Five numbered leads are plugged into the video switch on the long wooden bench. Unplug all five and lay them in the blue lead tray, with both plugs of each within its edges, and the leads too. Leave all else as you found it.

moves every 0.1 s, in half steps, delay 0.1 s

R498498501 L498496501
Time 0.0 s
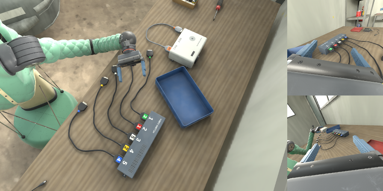C567 R372692226587507549548512413110e231768226 L490715366513507401406532490110e412799476

L499490498503498503500
L501482492505496506493
R496496501 L503468482512492511500
L505456475517486517495
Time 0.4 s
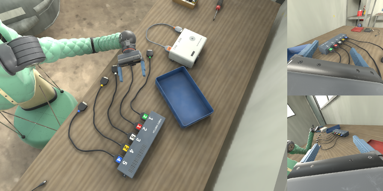C567 R372692226587507549548512413110e231768226 L491713365515510402405529489103e414797477

L509444470521484522500
L510442468523482525494
L509446467523480525500
L509452467523480525495
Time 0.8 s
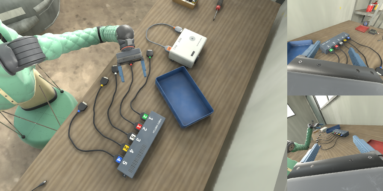C567 R372692226587507549548512413110e231768226 L493702358523529407403516481092e431777485

L510460468522480523500
L510468468522478523494
L509480467522476523500
L510488468522474521495
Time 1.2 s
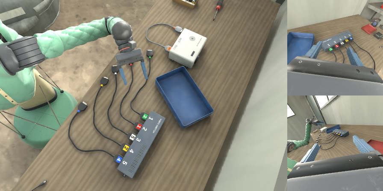C567 R372692226587507549548512413110e231768226 L495696352529546416405504470081e449756486

L509498470522474521500
L509506470522472521494
L507518471521472519500
L507526471520472518495e552450457
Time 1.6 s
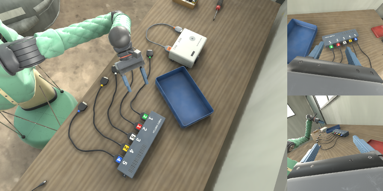C567 R372692226587507549548512413110e231768226 L498697344536565433414495450070e462739481

L509536470520470518500
L510542471520470515494
L508552472520470515500e541452458
L506560472520468515495e541462453
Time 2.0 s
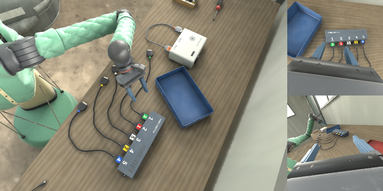C567 R372692226587507549548512413110e231768226 L501706338539578451427494432059e472728473

L507564471520468512500
L507568471520468512500
L505570478516474510500
L501574486511484507500
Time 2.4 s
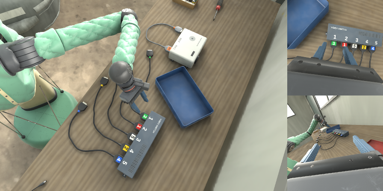C567 R372692226587507549548512413110e231768226 L503720332540587472445498416054e479720465

L499562496505492503500e505504491
L497544500501496502497
L497524503500500500497
L496508501500502500497
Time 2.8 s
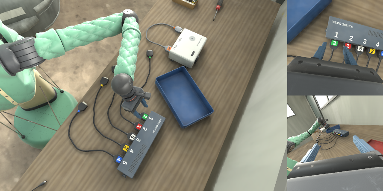C567 R372692226587507549548512413110e230768226 L503733330539589478451500413054e481720463

hold
hold
L498496501
hold
hold
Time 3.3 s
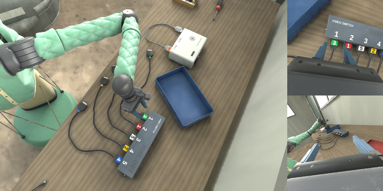C567 R371692226587507549548512413110e231768226 L503734330539589478450500413051e480720463

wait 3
L496494501
L496492501
hold
hold
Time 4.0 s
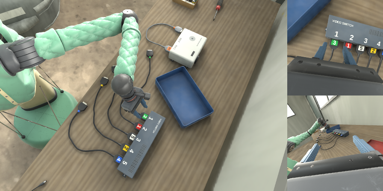C567 R372692226587507549548512413110e231768226 L503733330539589478450500413051e480720463

hold
L502514499
L506534498
L510548497499498498500
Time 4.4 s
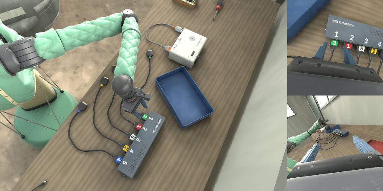C567 R371692226587507549548512413110e231768226 L503735330539589478450500413051e480721463

L510550497
L507544496e499514496
L506534495e501516494
L505522496e503500495
